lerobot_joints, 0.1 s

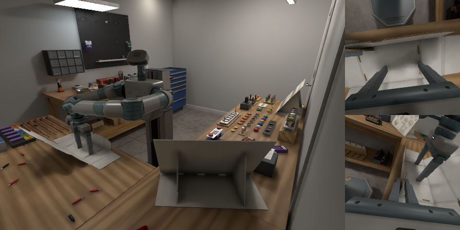R joints 65 56 -66 126 -80 48 -36, 503 -74 40, 8 82 -57, 99 1 17, 15. L joints 98 21 -96 99 -83 86 -102, 584 41 15, 1 0 -100, -1 100 0, 108. Torso joints 582. Base. Camera 1009 987 569, -75 -55 -36, -59 81 -1
{"right_j1.pos": 64.5, "right_j2.pos": 55.6, "right_j3.pos": -66.2, "right_j4.pos": 125.8, "right_j5.pos": -80.3, "right_j6.pos": 47.7, "right_j7.pos": -35.7, "right_grip.pos": 12, "left_j1.pos": 98.5, "left_j2.pos": 21.0, "left_j3.pos": -96.0, "left_j4.pos": 99.3, "left_j5.pos": -83.0, "left_j6.pos": 85.8, "left_j7.pos": -101.6, "left_grip.pos": 85, "t1.pos": 581.7, "forward.pos": 0.0, "left.pos": 0.0, "turn_left.pos": 0.0}

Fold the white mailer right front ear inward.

{"right_j1.pos": 64.5, "right_j2.pos": 55.5, "right_j3.pos": -66.2, "right_j4.pos": 126.3, "right_j5.pos": -81.4, "right_j6.pos": 47.2, "right_j7.pos": -34.8, "right_grip.pos": 8, "left_j1.pos": 97.2, "left_j2.pos": 21.0, "left_j3.pos": -96.8, "left_j4.pos": 99.5, "left_j5.pos": -84.0, "left_j6.pos": 85.0, "left_j7.pos": -102.2, "left_grip.pos": 85, "t1.pos": 580.4, "forward.pos": 0.1, "left.pos": 0.0, "turn_left.pos": 0.0}
